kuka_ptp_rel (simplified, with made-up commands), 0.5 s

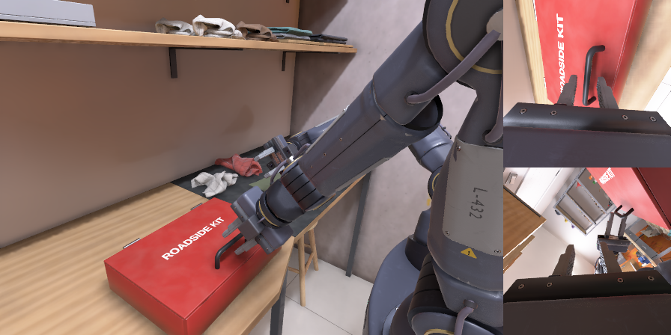R joints 35 50 43 96 47 58 6, 494 -28 196, 0 100 0, -64 0 -76, 40. L joints -3 8 11 136 -96 25 3, 431 181 114, 64 0 -77, -77 0 -64, 32. Torso joints 441. Base. Camera 140 563 471, 51 -77 -38, -83 -56 2

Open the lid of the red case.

L: PTP_REL {A1 0.44, A2 1.52, A3 -0.29, A4 -0.08, A5 -4.69, A6 -0.01, A7 4.14}
L: GRIP(26.9)
